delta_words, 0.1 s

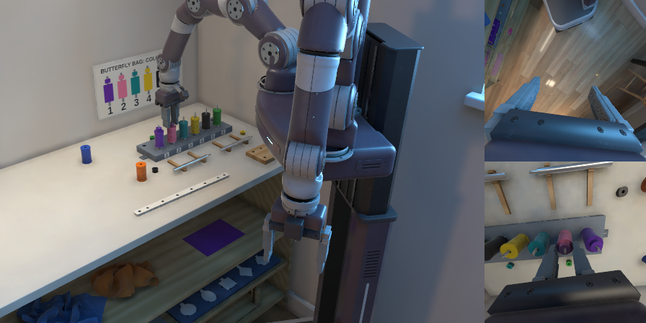R -223 797 1716, 0 100 0, -63 0 -78, 30. L 125 665 824, 0 100 1, 95 0 -31, 94. Base. Camera 1704, 2 48 88, 100 -4 0

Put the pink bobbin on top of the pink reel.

R up 2 open 1 L right 0 tipaway 0 B500500500
